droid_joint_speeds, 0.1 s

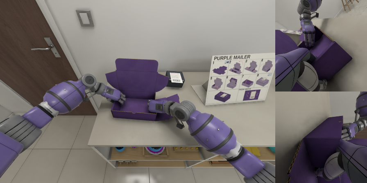R joints 42 36 -37 106 45 -41 -69, 532 -100 20, 73 -4 -68, 3 100 -3, 0, tips 16 39 124, 21 51 126, 3 50 125, -12 49 121. L joints 72 35 -52 73 93 -66 -84, 549 125 22, 21 -10 -97, 13 99 -8, 22, tips 16 -33 122, 21 -71 125, 4 -70 125, -13 -68 121. Torso joints 438. Base. Head 0 46. Camera 162 0 522, 70 0 -72, 0 -100 0

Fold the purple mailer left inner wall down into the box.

[0.00, 0.00, 0.00, 0.00, 0.00, 0.00, 0.00, 1.00, 0.000, 0.000, 0.000, 0.000, 0.000, 0.000, 0.000, 0.000, 0.000, 0.000, 0.000, 0.000, -0.31, 0.29, 0.02, 0.72, -0.48, 0.64, 0.06, 0.93, 0.000, -0.015, -0.005, 0.000, 0.000, 0.000, 0.000, 0.000, 0.000, 0.000, 0.000, 0.000, -0.001, 0.000, 0.000, 0.00, 0.00, 0.00]
